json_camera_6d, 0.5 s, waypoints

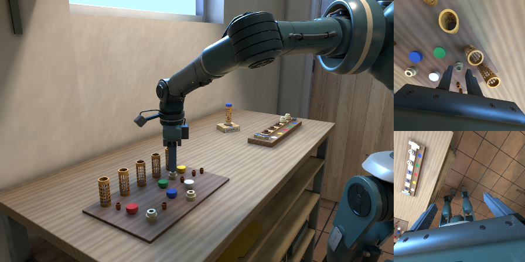R 661 -323 1111, 0 96 29, 100 -3 9, 110. L -68 92 860, 0 95 31, -9 -30 95, 30. Base. Camera 392, 0 -96 -29
{"right": {"position": [0.661, -0.323, 1.111], "rotation": [-0.094, -0.292, 0.952, 0.996, -0.026, 0.090], "gripper": 0.110}, "left": {"position": [-0.068, 0.092, 0.860], "rotation": [-0.996, 0.022, -0.083, -0.086, -0.304, 0.949], "gripper": 0.030}, "base": [0.000, 0.000, 0.000]}

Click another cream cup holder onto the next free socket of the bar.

{"right": {"position": [0.661, -0.323, 1.112], "rotation": [-0.094, -0.292, 0.952, 0.996, -0.026, 0.090], "gripper": 0.110}, "left": {"position": [-0.068, 0.110, 0.866], "rotation": [-0.996, 0.022, -0.083, -0.086, -0.304, 0.949], "gripper": 0.030}, "base": [0.000, 0.000, 0.000]}
